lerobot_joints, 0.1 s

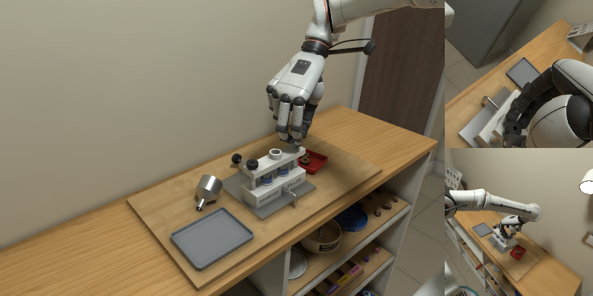R joints 20 23 87 -5 112 -165, 556 -65 159, 1 2 -100, -23 97 2, 17, tips 21 44 176, 33 82 178, 9 83 177, -14 61 80, -31 59 72. Torso joints 504. Base. Camera 63 507 577, 70 -49 -52, -59 -81 -4
{"j1.pos": 19.8, "j2.pos": 23.4, "j3.pos": 86.7, "j4.pos": -4.8, "j5.pos": 111.9, "j6.pos": -165.0, "grip.pos": 13, "thumb_x.pos": 21.4, "thumb_y.pos": 43.6, "thumb_z.pos": 176.2, "index_x.pos": 33.2, "index_y.pos": 81.7, "index_z.pos": 178.0, "middle_x.pos": 8.6, "middle_y.pos": 82.6, "middle_z.pos": 177.1, "ring_x.pos": -14.2, "ring_y.pos": 61.1, "ring_z.pos": 79.7, "little_x.pos": -30.9, "little_y.pos": 59.1, "little_z.pos": 72.2, "t1.pos": 503.6, "forward.pos": 0.0, "left.pos": 0.0, "turn_left.pos": 0.0}

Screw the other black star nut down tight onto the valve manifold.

{"j1.pos": 19.9, "j2.pos": 23.0, "j3.pos": 87.2, "j4.pos": -4.6, "j5.pos": 111.4, "j6.pos": -165.1, "grip.pos": 1, "thumb_x.pos": 22.5, "thumb_y.pos": 55.6, "thumb_z.pos": 173.2, "index_x.pos": 31.7, "index_y.pos": 74.4, "index_z.pos": 175.6, "middle_x.pos": 8.6, "middle_y.pos": 77.6, "middle_z.pos": 175.0, "ring_x.pos": -14.6, "ring_y.pos": 60.8, "ring_z.pos": 79.8, "little_x.pos": -30.2, "little_y.pos": 58.9, "little_z.pos": 72.7, "t1.pos": 503.6, "forward.pos": 0.0, "left.pos": 0.0, "turn_left.pos": 0.0}
